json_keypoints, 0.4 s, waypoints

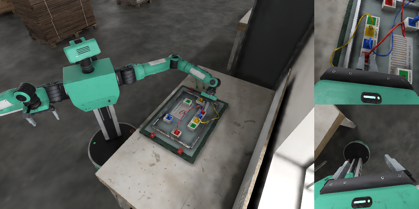R 334 -275 299, 0 0 -100, 0 -100 0, 110. L 414 706 60, 32 -48 -82, -83 -56 0, 12. Base. Camera 1141 92 1053, -66 23 -72, 36 93 -3
{"right": {"points": [334.0, -275.2, 419.1, 333.7, -210.4, 299.0, 333.7, -340.4, 299.2]}, "left": {"points": [375.5, 763.2, 158.4, 400.9, 697.0, 60.3, 427.3, 714.8, 60.3]}, "base": [0.0, 0.0, 0.000]}

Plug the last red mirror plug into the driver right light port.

{"right": {"points": [334.1, -276.0, 419.4, 333.9, -211.2, 299.3, 334.0, -341.2, 299.5]}, "left": {"points": [374.7, 760.4, 146.9, 405.1, 698.4, 48.2, 421.7, 709.6, 48.3]}, "base": [-0.2, -0.5, 0.000]}
